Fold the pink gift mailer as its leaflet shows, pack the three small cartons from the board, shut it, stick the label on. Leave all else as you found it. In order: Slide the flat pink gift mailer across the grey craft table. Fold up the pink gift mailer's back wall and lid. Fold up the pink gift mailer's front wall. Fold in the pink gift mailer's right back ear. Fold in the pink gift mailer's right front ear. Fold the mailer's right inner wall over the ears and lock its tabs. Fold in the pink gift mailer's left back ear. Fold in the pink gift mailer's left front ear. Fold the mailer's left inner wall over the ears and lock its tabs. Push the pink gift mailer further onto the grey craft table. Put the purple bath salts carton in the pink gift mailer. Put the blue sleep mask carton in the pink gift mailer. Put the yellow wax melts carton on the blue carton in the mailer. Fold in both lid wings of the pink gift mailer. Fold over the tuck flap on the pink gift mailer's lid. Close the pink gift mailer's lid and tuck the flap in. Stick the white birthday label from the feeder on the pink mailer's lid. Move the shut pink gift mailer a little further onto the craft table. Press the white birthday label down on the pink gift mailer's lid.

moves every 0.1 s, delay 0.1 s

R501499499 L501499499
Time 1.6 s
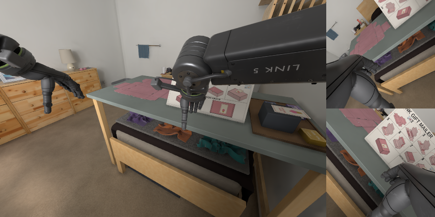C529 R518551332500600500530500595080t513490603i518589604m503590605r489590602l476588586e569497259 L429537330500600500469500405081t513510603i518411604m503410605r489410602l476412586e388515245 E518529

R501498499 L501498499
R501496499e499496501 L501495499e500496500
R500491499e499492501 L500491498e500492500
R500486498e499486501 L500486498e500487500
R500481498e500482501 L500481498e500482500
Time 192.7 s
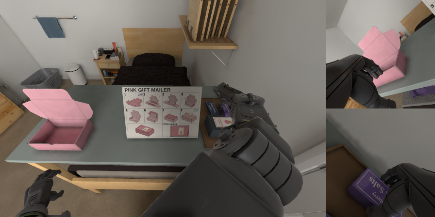C546 R609653400500600500600500506045t513510604i517568605m503568606r489568602l477573592e576579329 L407623278479588542540547421055t513494605i518427605m504427605r490426602l477425592e426615168 E458546

hold
R500486499
R500464499t499513499
R498445500501499500500
R493435501501497500500
R482439506501492501500
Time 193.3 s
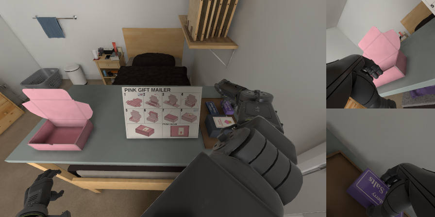C546 R609645400500600500600500506045t513510604i517568605m503568606r489568602l477574592e581572327 L407623278479588542540547421055t513494605i518427605m504427605r490426602l477425592e426615168 E458546

R467449514502485501500
R455459520503480502500
R449464522503476502500
R447465520503475501500
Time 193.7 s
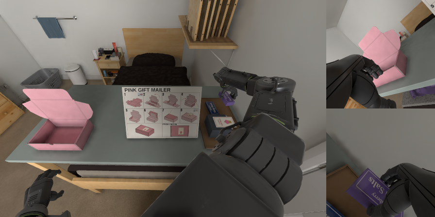C546 R601628404500600502598500519045t513510605i517568605m503568606r489568602l477574592e586560326 L407623278479588542540547421055t513494605i518427605m504427605r490426602l477425592e426615168 E458546

R446465516503475501500
R445465513504475501500
R445465510504474501500
R445465507503474501500
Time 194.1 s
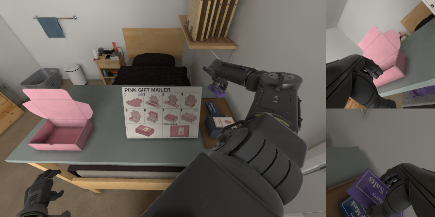C546 R583617410498600505589500546045t513510605i517568605m503568606r489568602l477574592e587556326 L407623278479588542540547421055t513494605i518427605m504427605r490426602l477425592e426615168 E458546

R445465504503474501500
R446464500503475501500
R446464496503475500500
R446463493504475500500
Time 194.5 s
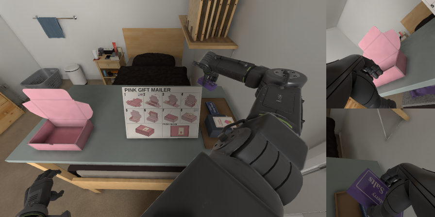C546 R565606413495600507572498570045t513510605i517568605m503568606r489568602l477574592e587554326 L407623278479588542540547421055t513494605i518427605m504427605r490426602l477425592e426615168 E458546

R446464490504475500500
R447463487504474501500
R448464483504474502500
R449463480504474502500
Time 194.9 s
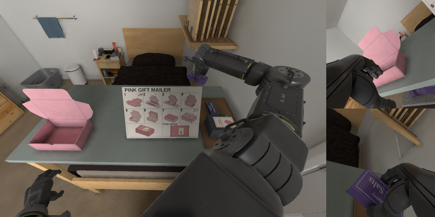C546 R547595410493599510549495587045t513510605i517568605m503568606r489568602l477574592e587552326 L407623278479588542540547421055t513494605i518427605m504427605r490426602l477425592e426615168 E458546

R449464477504475503500
R450463475504475503500
R451463473504475504500
R452464471503475505500
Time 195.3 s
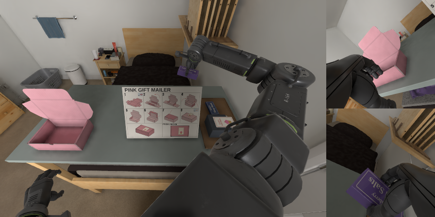C546 R531583404488599512523491597045t513510605i517568605m503568606r489568602l477574592e588550326 L407623278479588542540547421055t513494605i518427605m504427605r490426602l477425592e426615168 E458546

R453464470503475506500
R462470474502479505500
R476480483
R489490491
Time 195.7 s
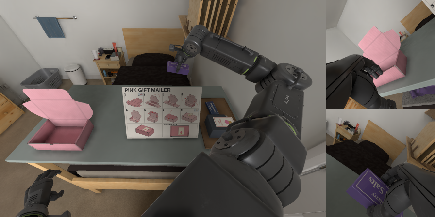C546 R515572395480597511497488599045t512510605i517568605m503568606r489568602l477574592e587552327 L407623278479588542540547421055t513494605i518427605m504427605r490426602l477425592e426615168 E458546

hold
R500498498500499501500
R500499498
hold
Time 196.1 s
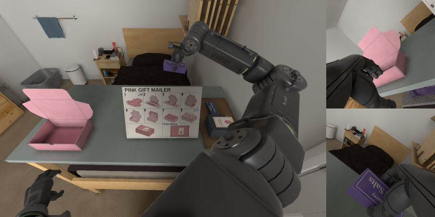C546 R513570393478597510492488599045t512510605i517568605m503568606r489568602l477574592e586553327 L407623278479588542540547421055t513494605i518427605m504427605r490426602l477425592e426615168 E458546

hold
B500500501
B501502508
B503506521
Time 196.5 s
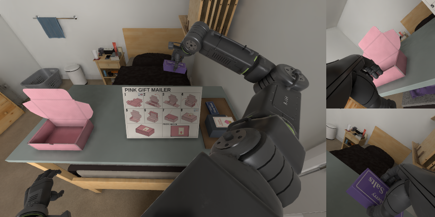C546 R512570393478597510491488599045t512510605i517568605m503568606r489568602l477574592e587552327 L407623278479588542540547421055t513494605i518427605m504427605r490426602l477425592e426615168 E458546

B504510537
B505513550
B506515561
Rr500499501 B508517568
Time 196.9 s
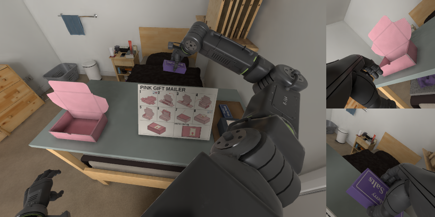C546 R512570393478597510491488599045t512510605i517568605m503568606r489568602l477574592e589553325 L406623278479588542540547421055t513494605i518427605m504427605r490426602l477425592e425615170 E458546

B508518572
B507518571
B507518568
B507516562
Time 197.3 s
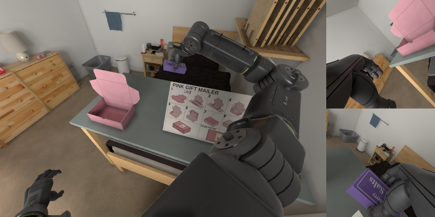C546 R513570393478597510491488599045t512510605i517568605m503568606r489568603l477574592e590552325 L407623278479588542540547421055t513494605i518427605m504427605r490426602l477425592e426615170 E458546

B506513552
B504510539
B502506524
hold
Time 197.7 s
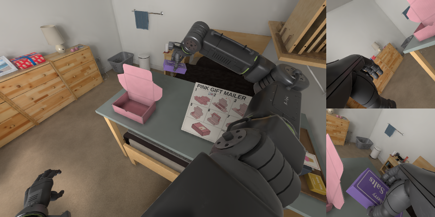C546 R513570393478597510491488599045t512510605i517568605m503568606r489568603l477574592e589552326 L407623278479588542540547421055t513494605i518427605m504427605r490426602l477425592e427615169 E458546

hold
hold
hold
hold
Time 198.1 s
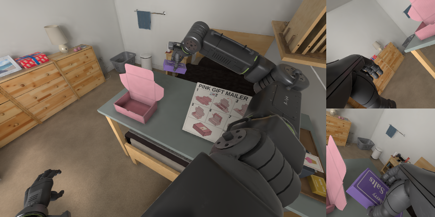C546 R512570393478597510491488599045t512510605i517568605m503568606r489568603l477574592e586552327 L407623278479588542540547421055t513494605i518427605m504427605r490426602l477425592e426615168 E458546

hold
hold
hold
Rt501513499r500497499
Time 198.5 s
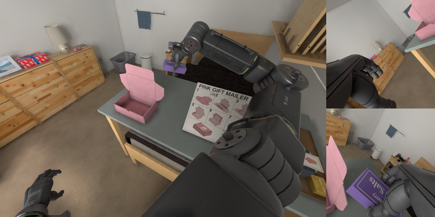C546 R513570393478597510491488599045t512510605i517568605m503568606r489568603l477574592e587552327 L407623278479588542540547421055t513494605i518427605m504427605r490426602l477425592e426615168 E458546

hold
hold
R485514491499492499500
R470530484498484497500
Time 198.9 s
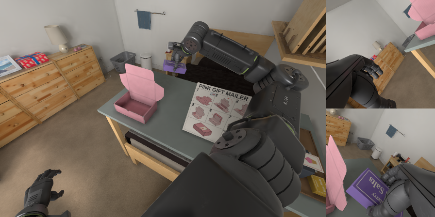C546 R512570393478597510491488599045t513510605i517568605m503568606r489567602l477574592e586552327 L407623278479588542540547421055t513494605i518427605m504427605r490426602l477425592e426615168 E458546

R457542478498478496500
R451545477498476495500
R449546478498475495500
R448546480498475495500
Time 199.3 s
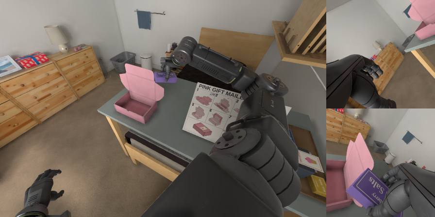C546 R497586386482598502464492593045t513510605i517568605m503568606r489567602l477574592e579565331 L407623278479588542540547421055t513494605i518427605m504427605r490426602l477425592e426615168 E458546

R447547483498475495500
R447548487499475495500
R448549493500475495500
R450550499501475495500
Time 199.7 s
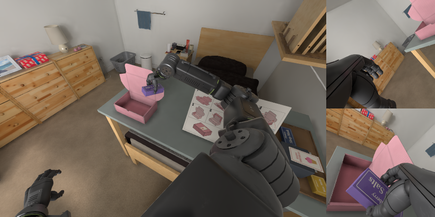C546 R480602382488599495439497579045t513510605i517568605m503568606r489567602l477574592e566578335 L407623278479588542540547421055t513494605i518427605m504427605r490426602l477425592e426615168 E458546

R454552507503476494500
R459554514504476494500
R465556522505477494500
R472557527506478495500
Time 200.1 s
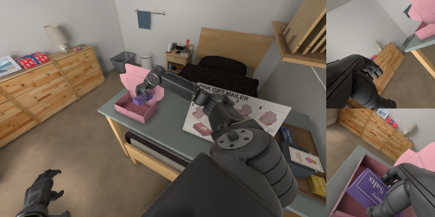C546 R468617385495600495422499562045t513510605i517568605m503568606r489567602l477574592e554585336 L407623278479588542540547421055t513494605i518427605m504427605r490426602l477425592e426615168 E458546

R482562524505484496500
R491565516504491498500
R498563509
R502557504
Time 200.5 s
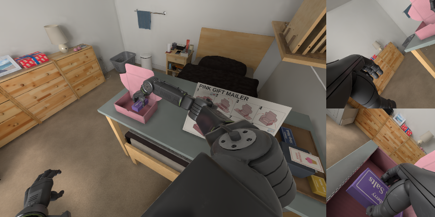C546 R461638392500600499412500547045t513510605i517568605m503568606r489567602l477574592e541590335 L407623278479588542540547421055t513494605i518427605m504427605r490426602l477425592e427615168 E458546

R503545502501500500500
R503533501
R502519501
R502508500
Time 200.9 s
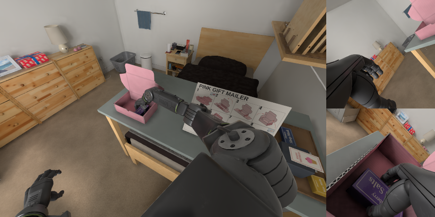C546 R462653393500600500412500547045t513510605i517568605m503568606r489567602l477574592e535595332 L407623278479588542540547421055t513494605i518427605m504427605r490426602l477425592e427615168 E458546

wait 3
Rt499510499i501495500m500497499r500499500l500501500
R501500499t500503500i500498500m500499500
Rt500499500i500501500m500501500r500501500
Rm500501500r500501500l500501500
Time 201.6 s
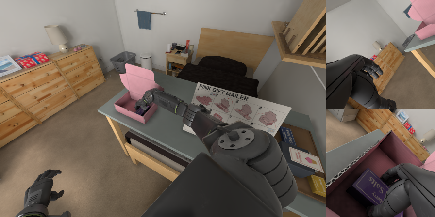C546 R462654393500600500412500547047t513509605i518569605m503569606r489568602l477575592e534596332 L407623278479588542540547421055t513494605i518427605m504427605r490426602l477425592e427615168 E458546

Rt500498500i500502500m500502500r500502500l500502499
Rt500498500i500502500m500503500r500503500l500502499
Rt500494500i500506500m500506500r500507500l500505498
Rt500489500i500510500m500511500r500511500l500509496
Ri500510500r500510500l500508497
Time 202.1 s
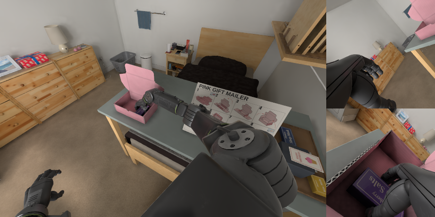C546 R462654393500600500412500547056t513505605i518574605m503574606r489573602l477576591e534596332 L407623278479588542540547421055t513494605i518427605m504427605r490426602l477425592e427615168 E458546

Ri500506500l499506497
hold
Rl499501500
R500496499
R500479499
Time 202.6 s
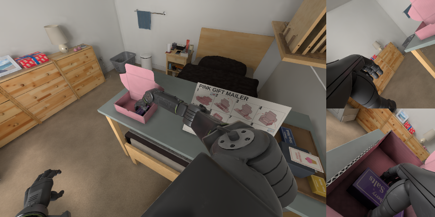C546 R462654393500600500412500547072t513497605i518582605m503581606r489582602l477581589e534596332 L407623278479588542540547421055t513494605i518427605m504427605r490426602l477425592e427615168 E458546

R500458498
R500442498
R501436497e517479512
R507436493502500502500e525479510
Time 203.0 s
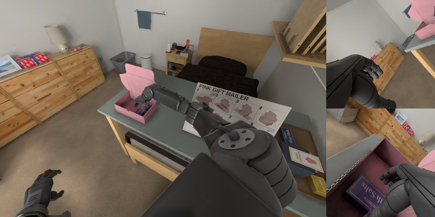C546 R462644393500600500412500547072t513497605i518582605m503581606r489582602l476582589e538593334 L407623278479588542540547421055t513494605i518427605m504427605r490426602l477425592e427615168 E458546

R514438489503499505500
R522440485505498508500
R528442483506496510500
R533444484506495510500
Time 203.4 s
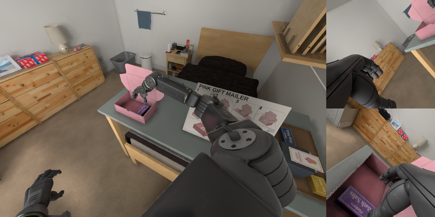C546 R465624391496600504412494546072t513497605i518582605m503581606r489582602l476582589e548587336 L407623278479588542540547421055t513494605i518427605m504427605r490426602l477425592e427615168 E458546

R536445487506494510500
R538446491505494510500
R540447494503494509500
R543449498502494508500
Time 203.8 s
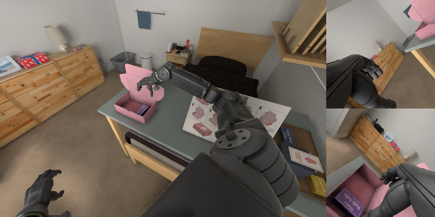C546 R475606387484598510411481540072t513497605i518582605m503581606r489582602l476582589e565580334 L407623278479588542540547421055t513494605i518427605m504427605r490426602l477425592e426615168 E458546

R545451502500495506500
R547453506499497504500
R548454509497499503500
R548456512496500501500
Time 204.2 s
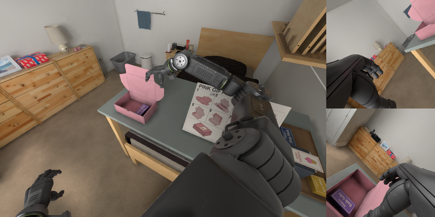C546 R489590387476597511410474535072t513497605i518582605m503581606r489582602l476582589e578568331 L407623278479588542540547421055t513494605i518427605m504427605r490426602l477425592e426615168 E458546

R546460514495501499500
R533472510
R519484505497501499500
hold
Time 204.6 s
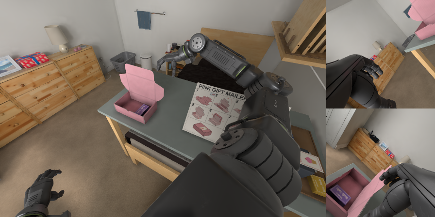C546 R504577392476597506410475537072t513497605i518582605m503581606r489582602l476582589e583559329 L407623278479588542540547421055t513494605i518427605m504427605r490426602l477425592e426615168 E458546

R502497499
hold
hold
B498498496
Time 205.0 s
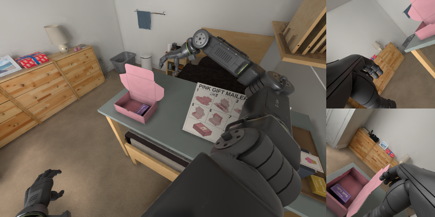C546 R506575392476597505410476538072t513497605i518582605m503581606r489582602l476582589e583559329 L407623278479588542540547421055t513494605i518427605m504427605r490426602l477425592e426615168 E458546

B490491484
B480482467
B470474452
B463469441
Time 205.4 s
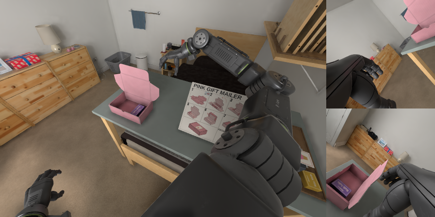C546 R507575392477597505410477538072t513497605i518582605m503582606r489582602l476582589e587558328 L408624278479588542540547421055t513494605i518427605m504427605r490426602l477425592e429615168 E458546

B459466435
B459465433
B462467437
B467472446
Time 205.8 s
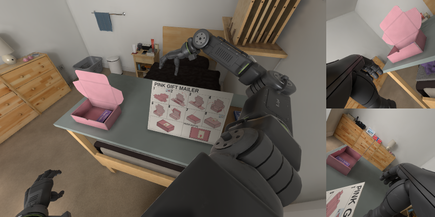C546 R506576392476597505411476538072t513497605i518582605m503581606r489582602l476582589e583558328 L407623278478588542540547421055t513494605i518427605m504427605r490426602l477425592e426615167 E458546

B475479460
B486488476
hold
hold
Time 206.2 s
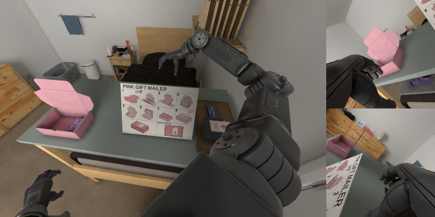C546 R505575392476597505411476538072t513497605i518582605m503581606r489582602l476582589e581559329 L405623278478588542540547421055t513494605i518427605m504427605r490426602l477425592e424615168 E458546

hold
hold
hold
hold
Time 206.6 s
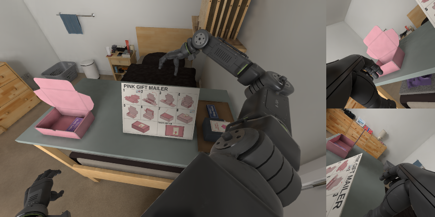C546 R506576392476597505410476538072t513497605i518582605m503581606r489582602l476582589e584559329 L407623278479588542540547421055t513494605i518427605m504427605r490426602l477425592e427615168 E458546

hold
hold
R517511504499494497500
R537523510498489494500
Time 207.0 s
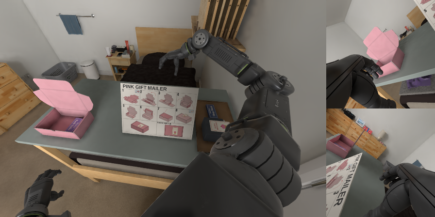C546 R506576392476597505410476538072t513497605i518582605m503581606r489582602l476582589e583559329 L407623278479588542540547421055t513494605i518427605m504427605r490426602l477425592e426615168 E458546

R551535514499486493500
R554542515501486494500
R552547513504487494500
R551549512505489495500
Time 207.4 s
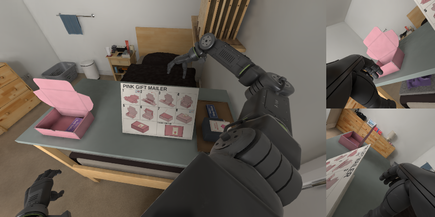C546 R519585397482598501405482526072t513497605i518582605m503582606r489582602l476582589e584560328 L407623278479588542540547421055t513494605i518427605m504427605r490426602l477425592e426615168 E458546

R550550509507490495500
R550551507507492496500
R551551504508493496500
R552550501508494496500
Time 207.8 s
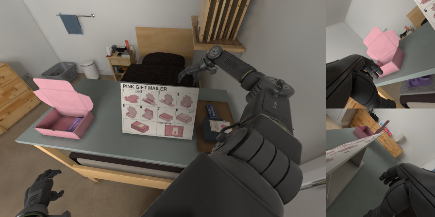C546 R536602401486599505402485513072t513497605i518582605m503582606r489582602l476582589e585563327 L407623278479588542540547421055t513494605i518427605m504427605r490426602l477425592e426615168 E458546

R553549497508495496500e507508491
R554548493508496495500
R555545488508497495500
R556543484508498494500
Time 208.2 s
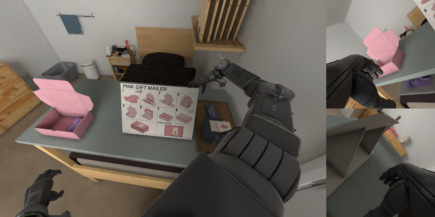C546 R553619401489598513401488506072t513497605i518582605m503582606r489582602l476582589e587566324 L407623278479588542540547421055t513494605i518427605m504427605r490426602l477425592e426615168 E458546

R556539479507499493500
R556535476506500493500
R552529475504501493500
R544522476503501493500
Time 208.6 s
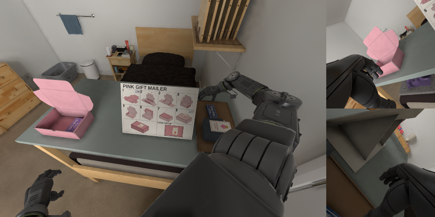C546 R573634395496597522400495504072t513497605i518582605m503582606r489582602l476582589e593571316 L407623278479588542540547421055t513494605i518427605m504427605r490426602l477425592e426615168 E458546

R529513483502501495500
R515506490
hold
hold
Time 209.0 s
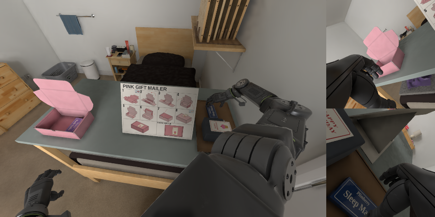C546 R583638391500597524400499504072t513497605i518582605m503582606r489582602l476582589e595573313 L406623278479588542540547421055t513494605i518427605m504427605r490426602l477425592e426615168 E458546

hold
hold
R501515499
R502530499
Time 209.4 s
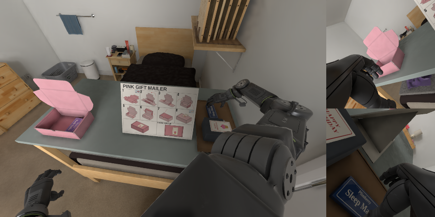C546 R583639390501597524400500505072t513497605i518582605m503582606r489582602l476582589e595573312 L407623278479588542540547421055t513494605i518427605m504427605r490426602l477425592e426615168 E458546

R502539499
R501537500
R500530500
R500522499
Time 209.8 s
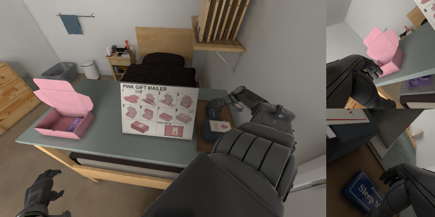C546 R584652390501597524400500505072t513497605i518582605m503581606r489582602l476582589e588581316 L407623278479588542540547421055t513494605i518427605m504427605r490426602l477425592e426615168 E458546

R500513498
R500506498
hold
hold
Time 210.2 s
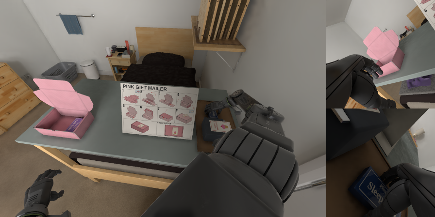C546 R584655390501597524400500504072t513497605i518582605m503582606r489582602l476582589e586583317 L407623278479588542540547421055t513494605i518427605m504427605r490426602l477425592e426615168 E458546

hold
Rt500501500i500498500m500498500r500498500l500499501
Rt500504500i500495500m500496500r500496500l500497501
Rr500496500l500496502
Ri500496500m500496500r500496500l500495502
Rt499503500i500496500m500495500r500495500l500495501
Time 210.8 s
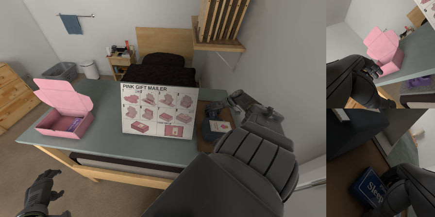C546 R584655390501597524400500505064t513501605i518577605m503578606r489578602l477577591e586583318 L407623278479588542540547421055t513494605i518427605m504427605r490426602l477425592e426615168 E458546

Ri500495500l500495501
Rt500503500m500495500r500495500l500495500
Rt500503500i500495500m500495500r500495500l500496500
Ri500495500m500495500r500495500l500496500
